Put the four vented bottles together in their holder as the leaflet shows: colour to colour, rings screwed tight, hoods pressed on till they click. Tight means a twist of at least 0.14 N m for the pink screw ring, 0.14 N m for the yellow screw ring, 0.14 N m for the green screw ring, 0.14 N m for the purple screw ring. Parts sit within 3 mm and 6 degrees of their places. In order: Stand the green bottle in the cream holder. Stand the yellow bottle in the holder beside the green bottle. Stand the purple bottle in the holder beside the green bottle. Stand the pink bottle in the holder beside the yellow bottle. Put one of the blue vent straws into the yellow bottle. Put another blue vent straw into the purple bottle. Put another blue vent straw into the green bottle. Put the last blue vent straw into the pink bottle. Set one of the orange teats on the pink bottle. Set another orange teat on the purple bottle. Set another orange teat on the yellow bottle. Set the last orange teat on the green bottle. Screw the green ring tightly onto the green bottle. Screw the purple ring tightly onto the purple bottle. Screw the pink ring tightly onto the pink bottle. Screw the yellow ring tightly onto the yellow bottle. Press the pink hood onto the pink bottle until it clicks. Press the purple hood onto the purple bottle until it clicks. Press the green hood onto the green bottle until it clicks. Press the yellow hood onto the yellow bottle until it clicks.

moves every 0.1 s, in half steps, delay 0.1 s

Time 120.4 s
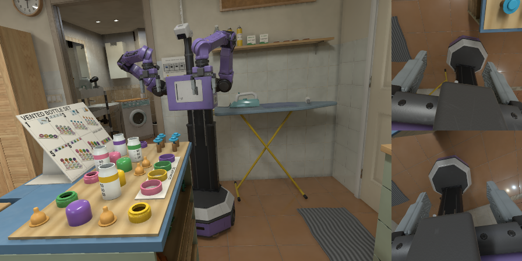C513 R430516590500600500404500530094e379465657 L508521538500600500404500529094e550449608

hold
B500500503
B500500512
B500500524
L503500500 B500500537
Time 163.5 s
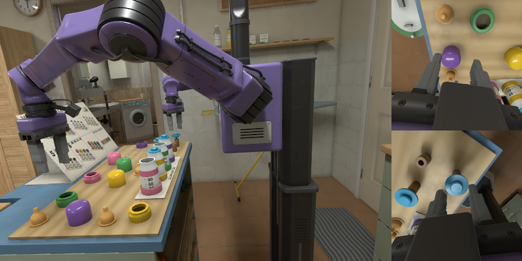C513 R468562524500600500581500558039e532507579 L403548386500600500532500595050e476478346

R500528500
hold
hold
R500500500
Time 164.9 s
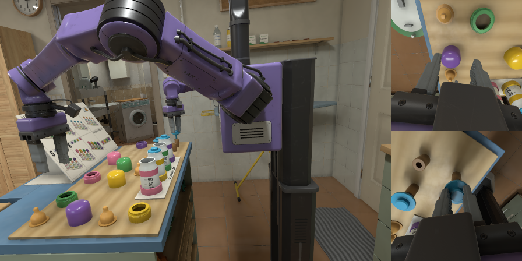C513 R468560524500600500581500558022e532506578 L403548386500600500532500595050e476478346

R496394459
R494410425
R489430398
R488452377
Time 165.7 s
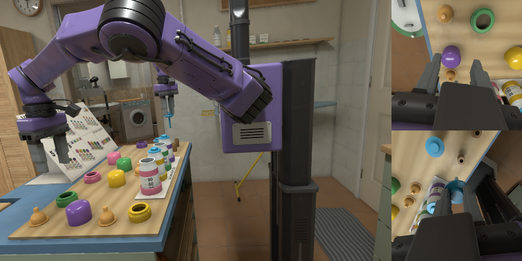C513 R464536493500600501581499558022e508476561 L403548386500600500532500595050e476478346

R488482363497498500500
R488484363
R487488364
R488500371
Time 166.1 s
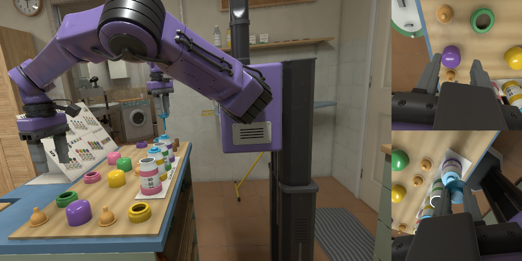C513 R462533473500600501581499559022e497470548 L403548386500600500532500595050e476478346

R490514384
R492526418
R496532453
R499524482
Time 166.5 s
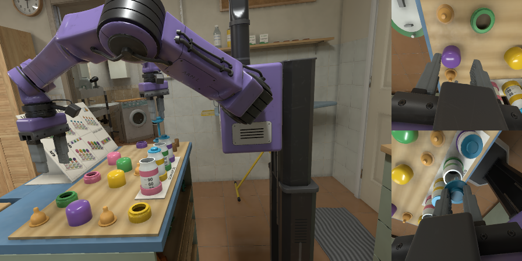C513 R460534453500600501581499559022e486468531 L403548386500600500532500595050e476478346

hold
hold
hold
hold
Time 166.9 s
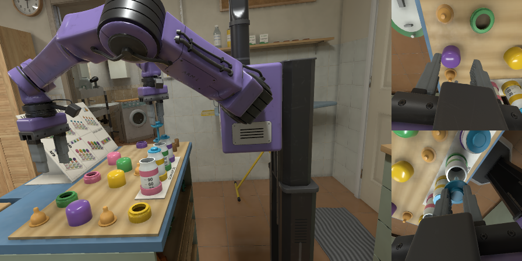C513 R460537451500600500581500559022e485469529 L403548386500600500532500595050e476478346

R500512500
R500524500
R501544501
R500558500
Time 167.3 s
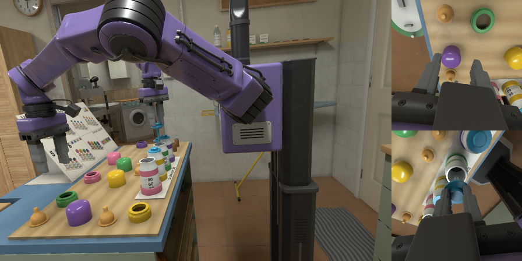C513 R460539450500600500581500559022e484469529 L403548386500600500532500595050e476478346

R500568500
R500568500
R500556500
R500542500499500501515
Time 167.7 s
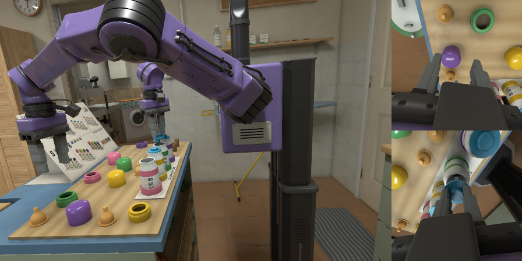C513 R460551450500600500581499559022e480474528 L403548386500600500532500595050e476478346

R500522500499500501514
R501510501
hold
R500498500
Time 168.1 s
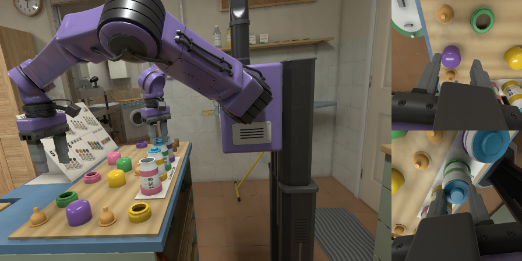C513 R460555450500600500581500559036e479476528 L403548386500600500532500595050e476478346

R500488500
R499474504
R496464524500498500500
R490458547500494500500
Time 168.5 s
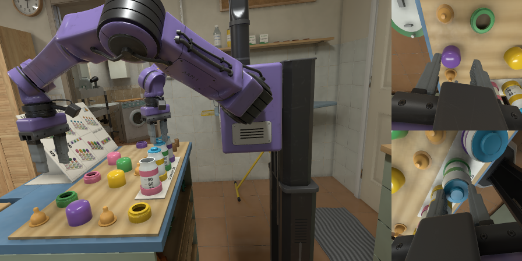C513 R460554450500600500581500559036e479475529 L403548386500600500532500595050e476478346

R484468578500490500500
R477482602501488499505
R475498617501486499500
R474506621501486499500
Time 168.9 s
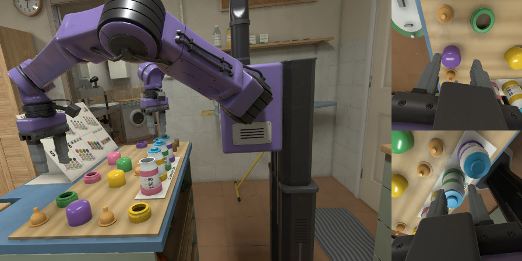C513 R457548462500600500578500563038e485474539 L403548386500600500532500595050e476478346

R474510621500484500500
R472514620503484500500
R472516620503484500500
R475522617503486500500
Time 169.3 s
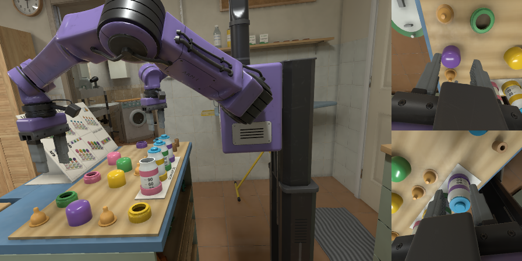C513 R453549483500600499572501570041e495478554 L403548386500600500532500595050e476478346

R477532607501488501503
R481542592503488500500
R485544562503492500496
R491538534
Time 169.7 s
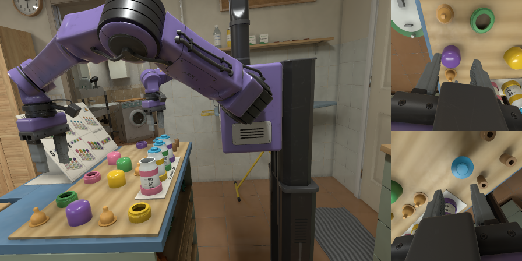C513 R449554502500600499566501575044e504483564 L403548386500600500532500595050e476478346

R497524511
hold
R500502500500500500500
hold
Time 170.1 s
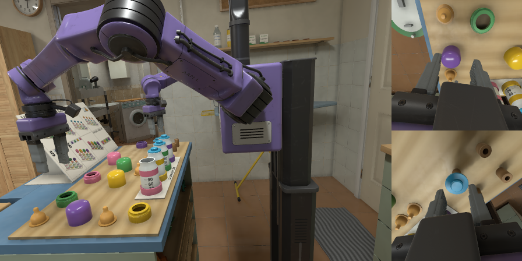C513 R448560506500600500564500576038e505486565 L403548386500600500532500595050e476478346

hold
hold
hold
R500506500
R501514501
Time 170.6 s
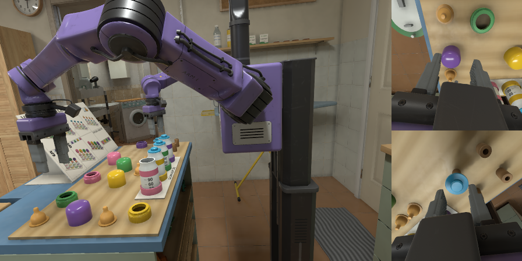C513 R448560506500600500564500577038e504486565 L403548386500600500532500595050e476478346

R501528501
R500536500
R500536500
R500526500
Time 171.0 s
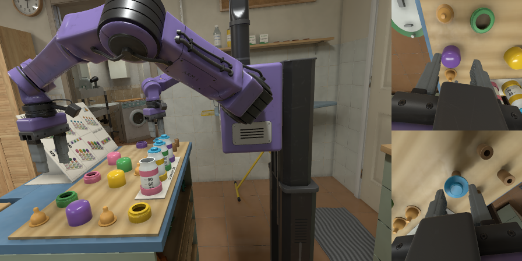C513 R448564506500600500564500577038e503487565 L403548386500600500532500595050e476478346

R500514500
hold
hold
R500500500500500500461
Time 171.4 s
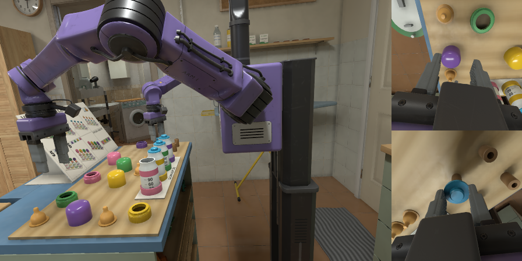C513 R448567506500600500564500576038e503488565 L403548386500600500532500595050e476478346

hold
hold
hold
R500498500 L500500500
R500486500 L492508497
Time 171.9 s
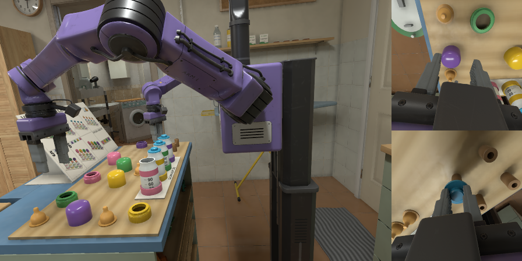C513 R448567506500600500564500576022e503488565 L403548386500600500532500595050e476478346

R500468500 L482522493
R500436500 L461546486
R500410497 L445568478
R502394482 L435582477
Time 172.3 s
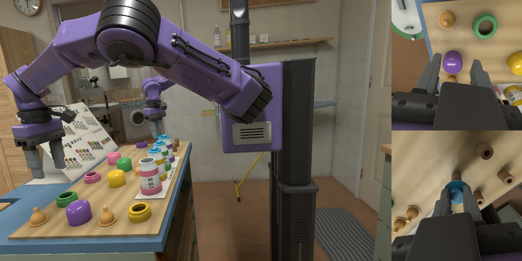C513 R448560506500600500564500576022e504486565 L399553384500600500532500595050e473480347

R505394459 L438586477
R508412425 L455572483
R511432397 L473554487
R514456377500498500500 L489528494
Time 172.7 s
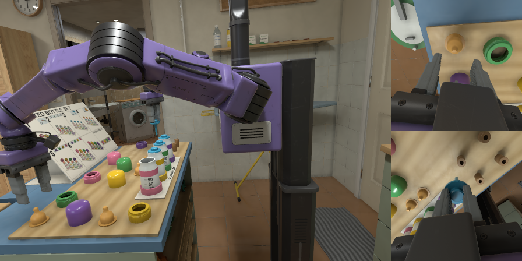C513 R448543498500600500565500576022e505479562 L389567381501600500532500595050e465488353

R515472370
R515480367
R515486367
R514486366
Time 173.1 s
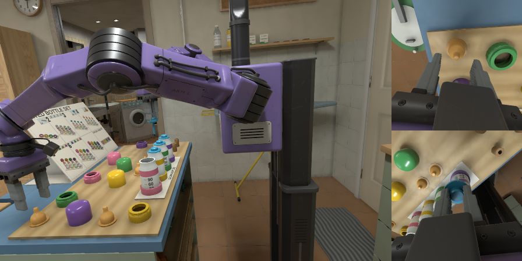C513 R451537476500600501564499577022e495472548 L389569380500600500532500595050e464490353

R514486366 L500500500
R512484364
R514486366
R514486366e473490387
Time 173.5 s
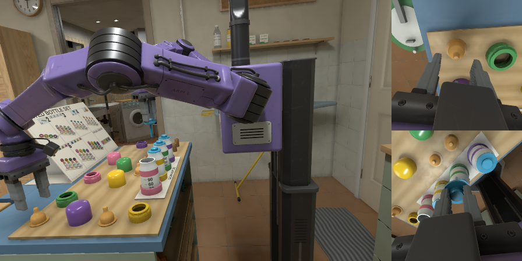C513 R453535452500600501564499577022e486468531 L388569380500600500532500595050e464490353

R514486366
R514488366
R514492366
R512504373 L500500500
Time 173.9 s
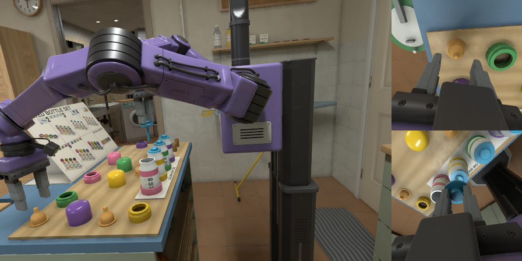C513 R455532429500600501564499577022e481467510 L388569380500600500532500595050e464490353

R512518387
R506530421
R503534455
R499524484
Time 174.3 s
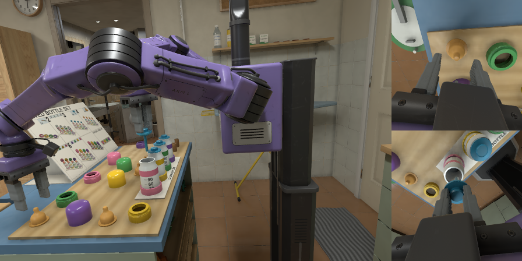C513 R457535411500600501564499577022e480471491 L388569380500600500532500595050e464490353

hold
hold
R500500500
hold
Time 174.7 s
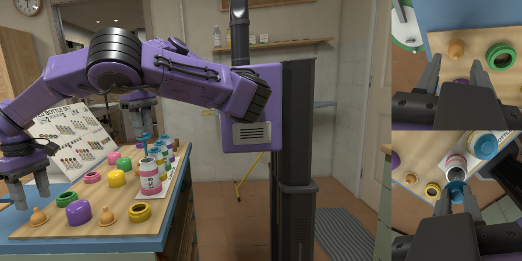C513 R457537410500600500564500577022e479472490 L388569381500600500532500595050e464490353

R500502500
R500510500
R499522501 L500502500
R500542500 L500510500
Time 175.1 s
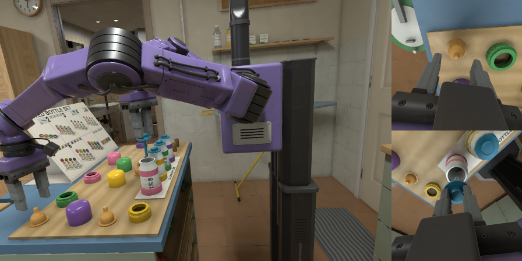C513 R457538409500600500564500577022e479473490 L388569380500600500532500595050e464490353

R500556500 L501524499e497516494
R500568500 L501544499
R500568500e487522496 L500560500
R500556500 L500558500
